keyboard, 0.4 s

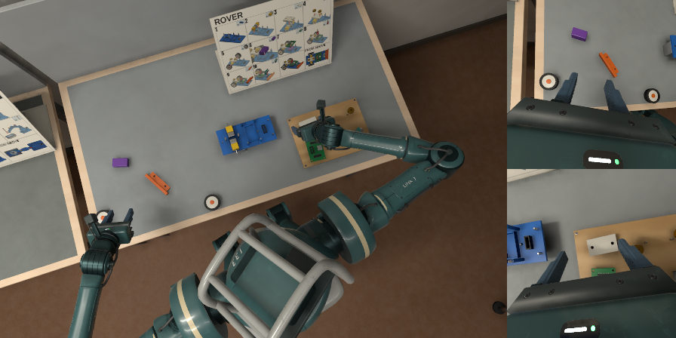R 196 1125 358, -19 87 45, 93 1 37, 94. L -410 1034 38, -6 79 62, 100 0 9, 50. Base. Camera 2008, 0 99 17, 100 0 0

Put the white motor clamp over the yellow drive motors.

R> d13 f22 w4 i3 j1
